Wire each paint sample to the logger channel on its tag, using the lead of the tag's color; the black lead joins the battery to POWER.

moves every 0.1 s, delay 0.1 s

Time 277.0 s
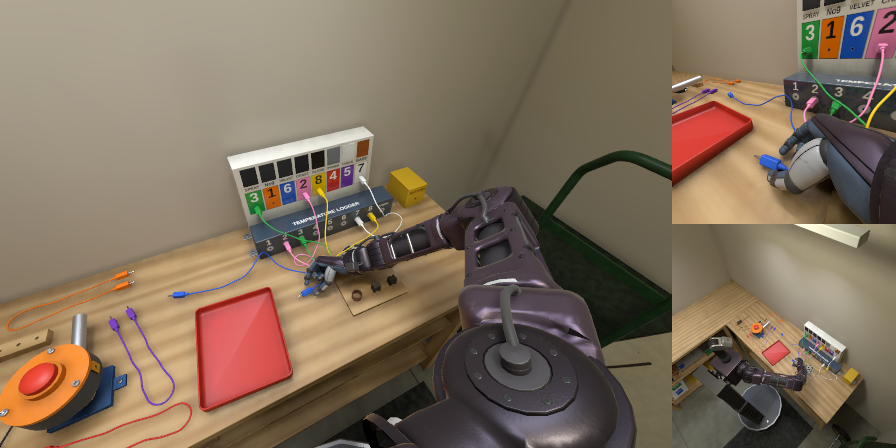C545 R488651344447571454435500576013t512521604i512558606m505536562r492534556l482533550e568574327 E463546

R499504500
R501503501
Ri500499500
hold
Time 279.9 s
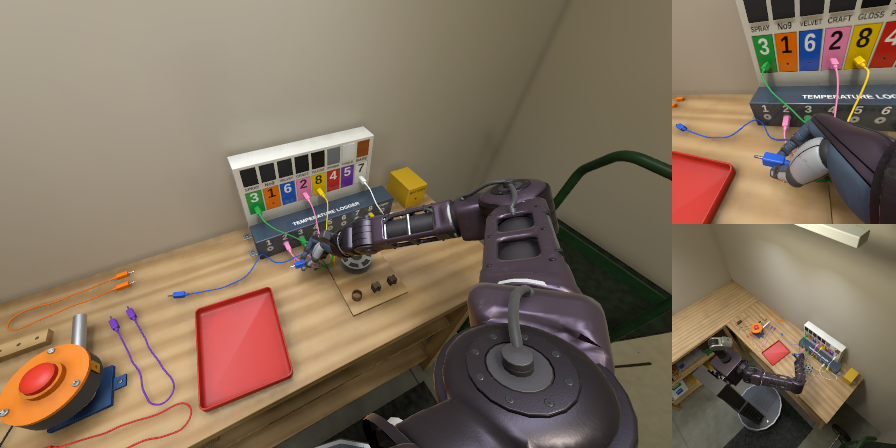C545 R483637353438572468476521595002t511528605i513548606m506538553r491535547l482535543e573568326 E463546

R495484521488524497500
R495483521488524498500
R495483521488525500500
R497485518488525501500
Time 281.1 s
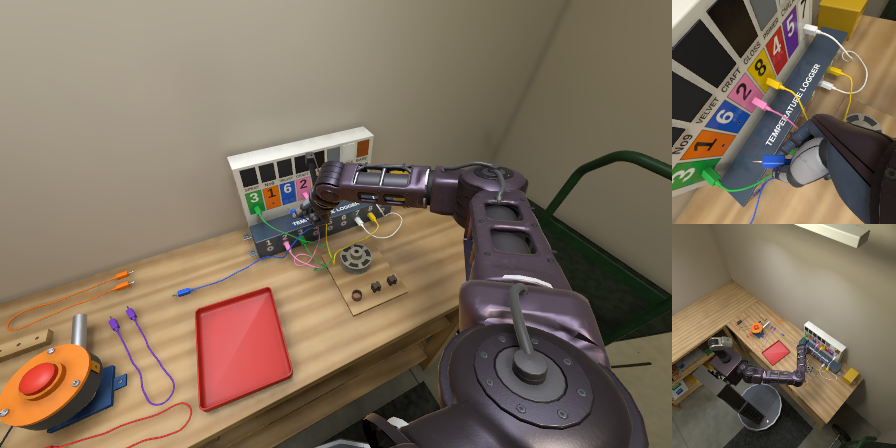C545 R480618377420559513557567548001t508528605i515547606m506538553r492536547l482535543e563566331 E463546

R494512525495514506500
R494515521498507503500
R495514514
R498509508500500500500t506521492i502480491
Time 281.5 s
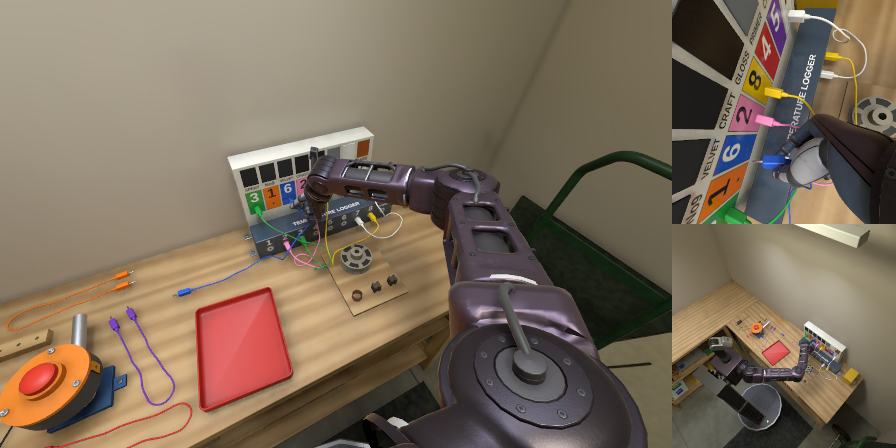C545 R477622387420554526560574530001t508528605i515547606m506538553r492536547l482535543e555569333 E463546

Rt505516495i501485494
Rt505512497i500489496
hold
hold
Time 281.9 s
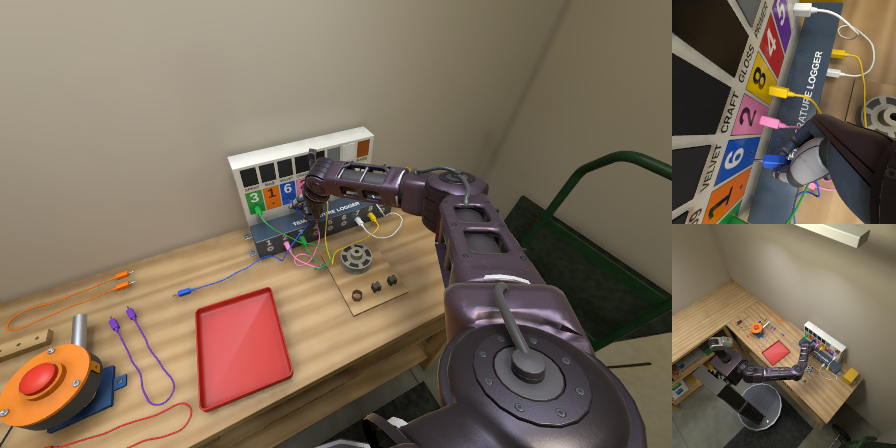C545 R476624389420554526560574530002t509528605i513548606m506538553r492536547l482535543e553570333 E463546

R500503500496506498500
R500503500493512497500
R499503500492514496500
R500503500493513496500
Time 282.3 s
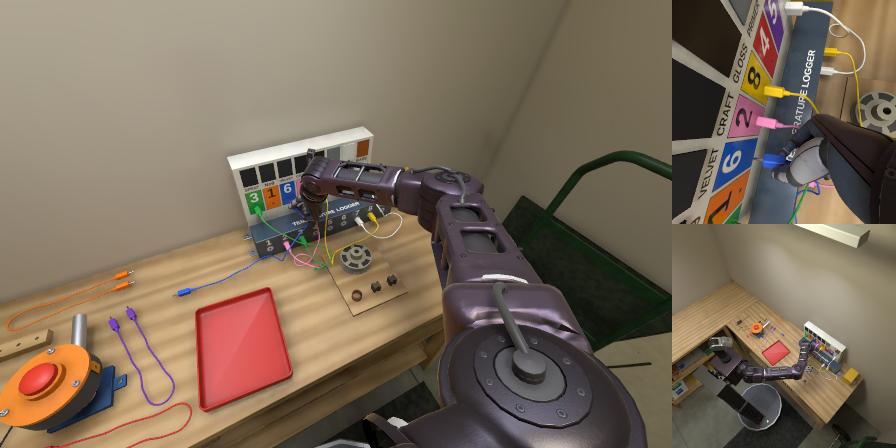C545 R476624389424557530564574522002t509527605i513548606m506538553r492536547l482535543e550570333 E463546

R500503500495509498500
R501502500497504499500
hold
hold
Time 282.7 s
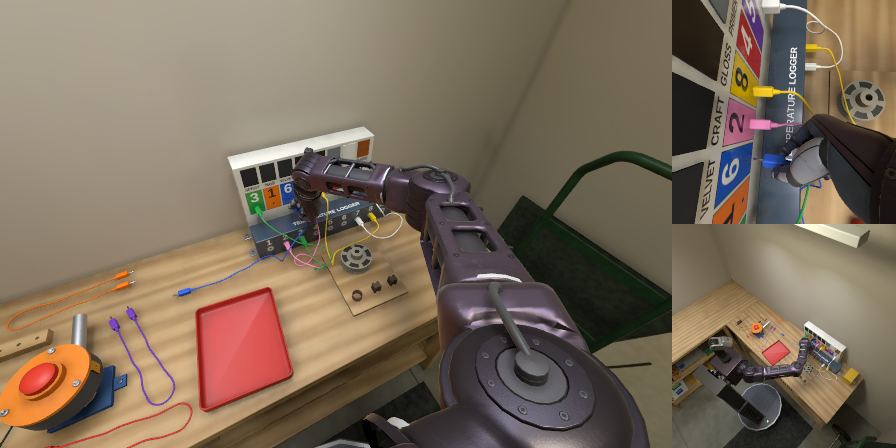C545 R476625389430562535568573507002t509527605i513548606m506538553r492536547l482535543e547570334 E463546

R501502501
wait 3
R501500502503499502500
R500498503505498503500
R500498504
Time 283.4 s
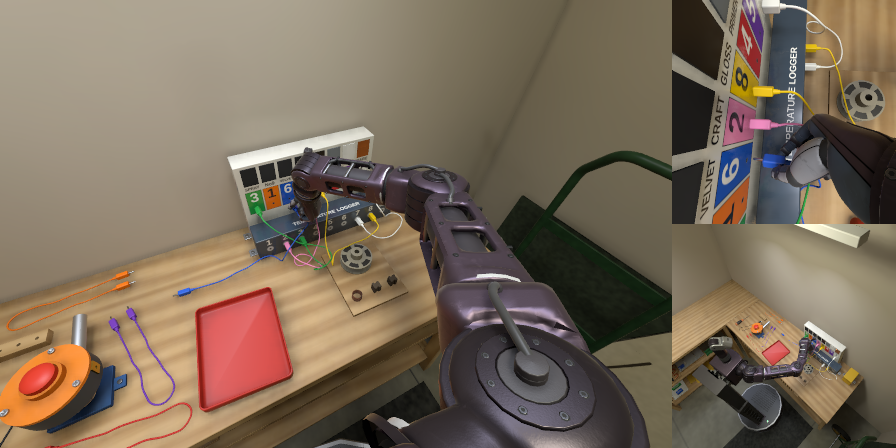C545 R476625389430561536568573509002t509527605i513548606m506538553r492536547l482535543e547570334 E463546

R499500504501499501500
R499501504
R499501504
R499501503
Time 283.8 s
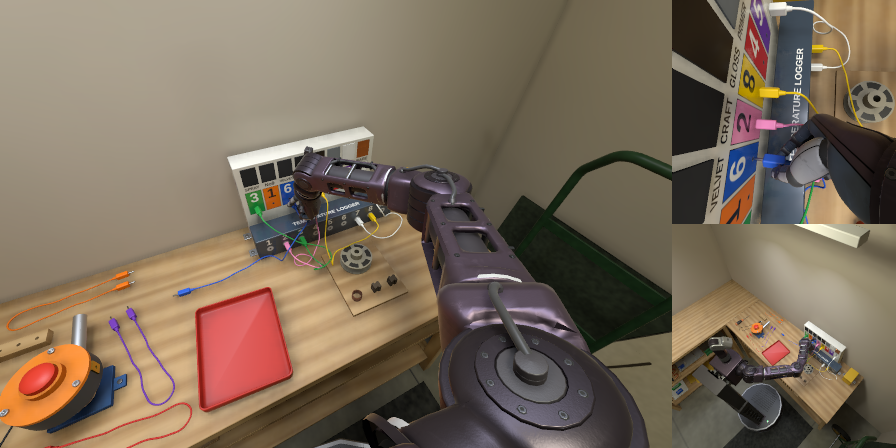C545 R475624391428559536566574512002t509527605i513548606m506538553r492536547l482535543e547570334 E463546

R500501503
Rt504515495i502487495
Rt505517494i503485494
Rt505518494i503483493
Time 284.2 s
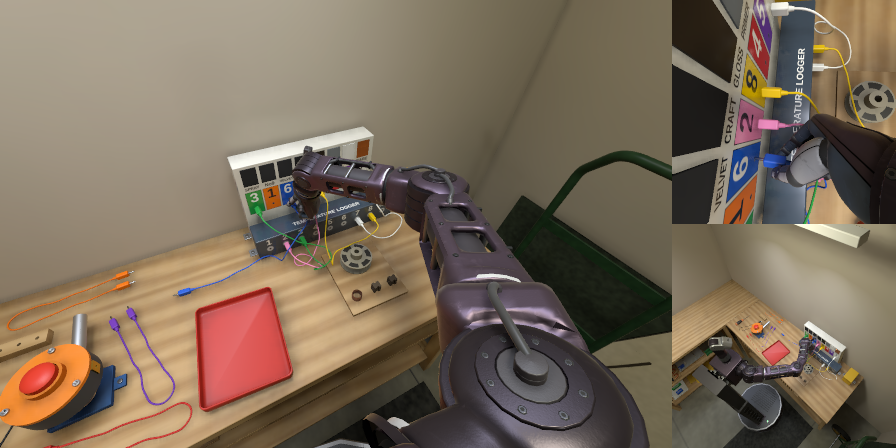C545 R475624391428559536566574512002t509528605i513548606m506538553r492536547l482535543e546571334 E463546

Rt505520493i503481492
Rt505521492i503479491
Rt506522492i503478490
hold
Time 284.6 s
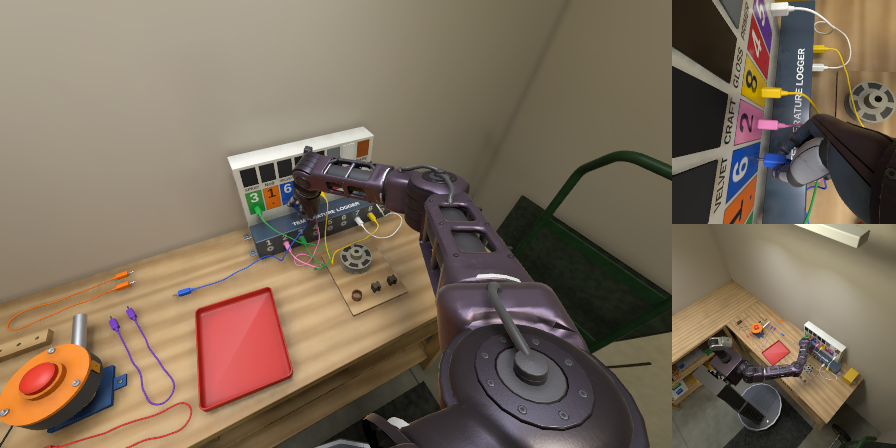C545 R475624391428559536566574512001t509529604i515548606m506538553r492536547l482535543e546571334 E463546

hold
hold
hold
hold
R502502499
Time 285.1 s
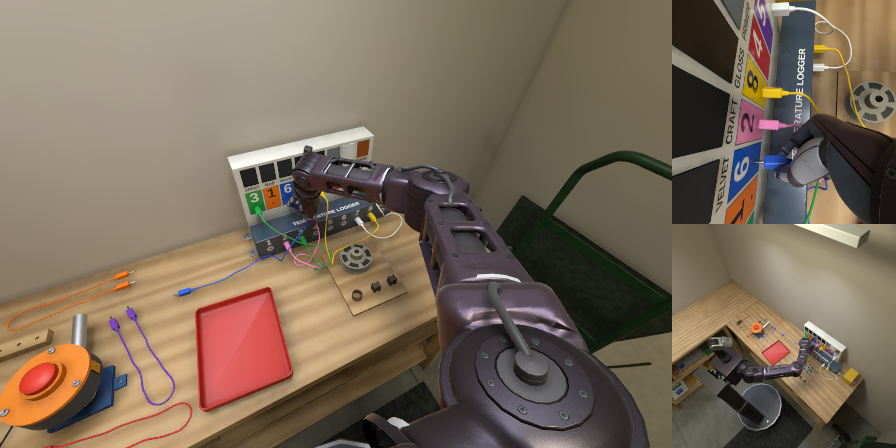C545 R475624391428559536566574512001t507529604i514547606m506538553r492536547l482535543e546571334 E463546

R504502496
R504502496t507519493i503481492
R503501497t506513496i501487495
R502501498t506511497i502489496
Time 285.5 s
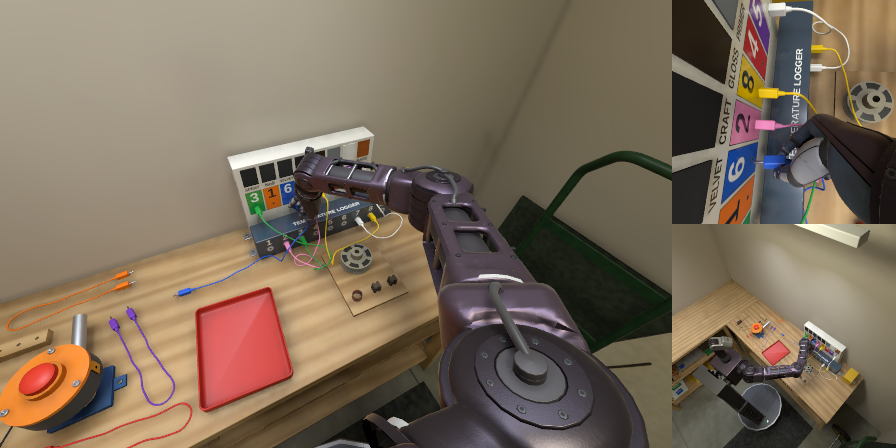C545 R476624390428559536566574512001t507529604i513548606m506538553r492536547l482535543e548570334 E463546

hold
hold
hold
hold
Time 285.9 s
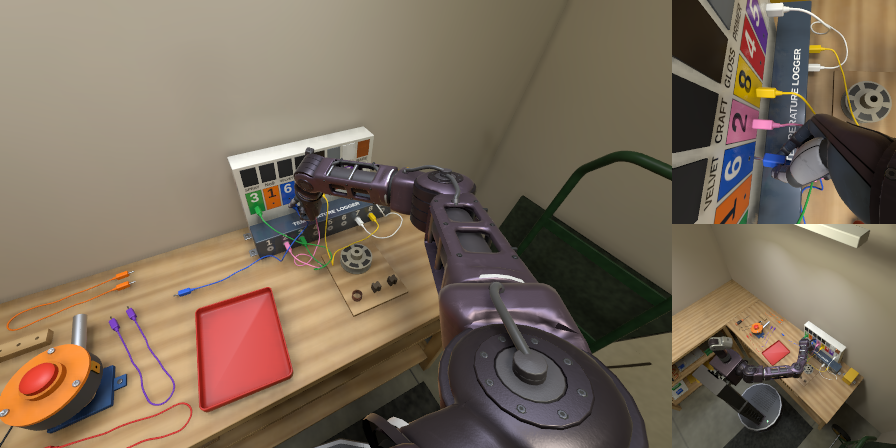C545 R476624389428559536566574512002t510528605i513548606m506538553r492536547l482535543e549570334 E463546

hold
R499503502499498499500
R498505503498496499500
R498505504498496499500
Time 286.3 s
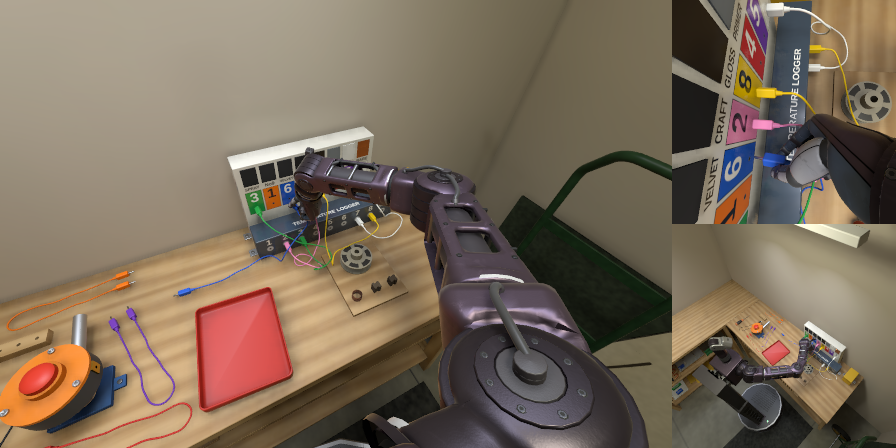C545 R476624390428559536567574512002t510528605i513548606m506538553r492536547l482535543e548571334 E463546

R499503504
R500501504
R500501504e491494502
R500501504
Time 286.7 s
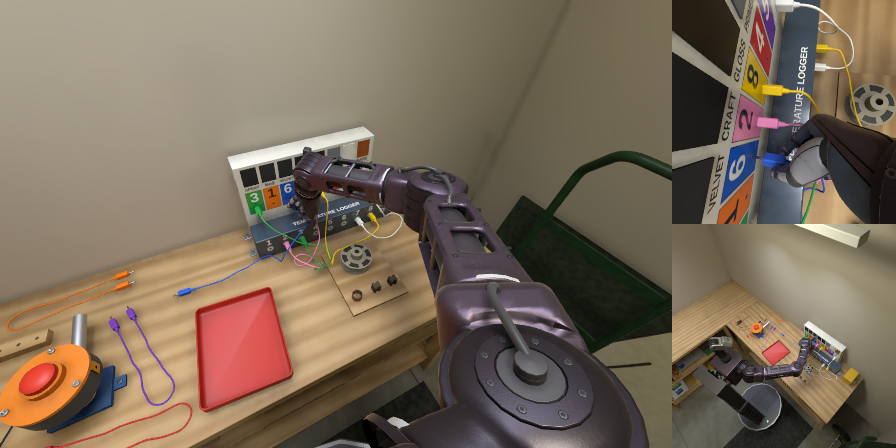C545 R475625391427561532567573513002t510528605i513548606m506538553r492536547l482535543e546571334 E463546

R499501503t504513496i502487495
R499502503t504515495i502485494
Rt504517495i503483494
Rt505519494i504481493
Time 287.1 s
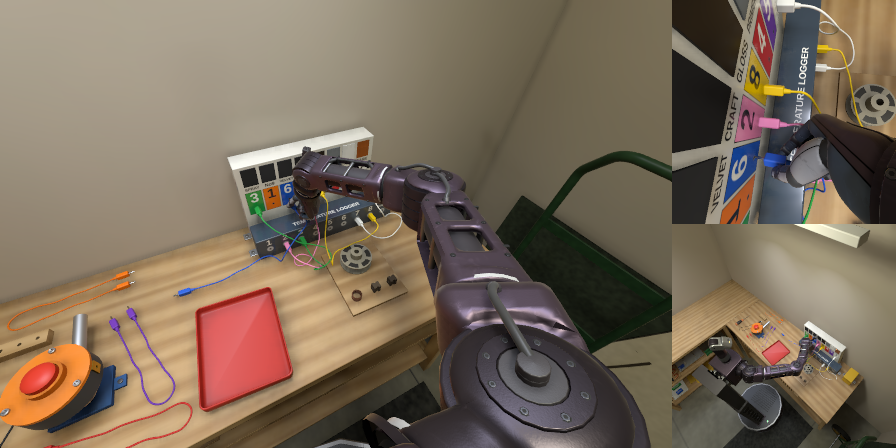C545 R475625391427561532567573513002t509528605i513548606m506538553r492536547l482535543e545570335 E463546

Rt506520493i504479492
Rt506522492i505477490
hold
hold
